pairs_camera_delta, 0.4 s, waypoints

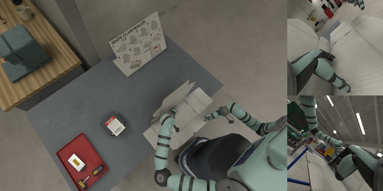R 401 162 1037, -73 49 48, -62 -18 -76, 0, tips 17 36 68, 15 37 103, 5 37 62. L 197 140 1085, 1 36 93, -53 80 -30, 81, tips 13 10 103, 18 -89 104, 4 -89 105. Base. Camera 1887, 0 -36 -93

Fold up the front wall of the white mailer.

R: position x=-7 y=+71 z=+30 rotation rx=+4.7 ry=-0.3 rz=+12.4 thumb thumb_x=+0 thumb_y=+0 thumb_z=+0 index index_x=-1 index_y=+3 index_z=+1 middle middle_x=+0 middle_y=+0 middle_z=+0 | L: position x=+0 y=+1 z=+2 rotation rx=+0.1 ry=-0.1 rz=+0.0 thumb thumb_x=+1 thumb_y=+0 thumb_z=+0 index index_x=+0 index_y=+0 index_z=+0 middle middle_x=+0 middle_y=-1 middle_z=+0 | base forward=+0 left=-1 turn_left=+0.0
